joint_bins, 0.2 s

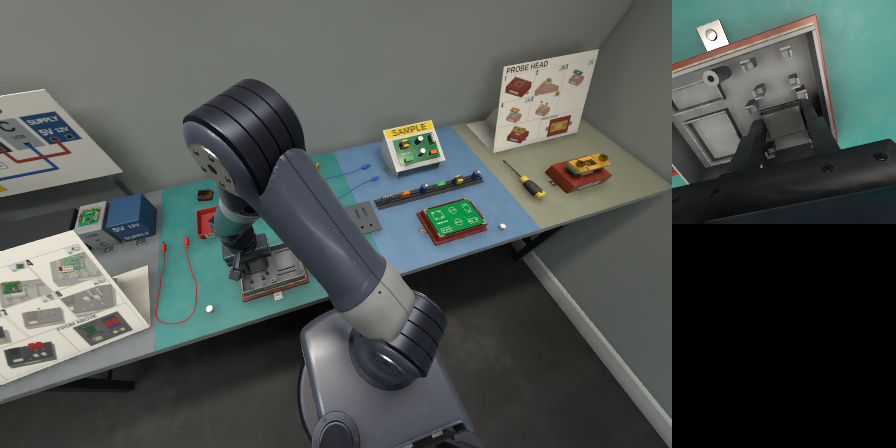R joints -39 47 99 0 34 38, 377 258 28, 0 0 -100, -1 100 0, 45. Torso joints 540. Base. Head -17 57. Camera 7 133 732, 52 -16 -84, -30 -95 0

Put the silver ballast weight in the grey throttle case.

128 128 128 128 128 128 126 128 128 128 128 128 128
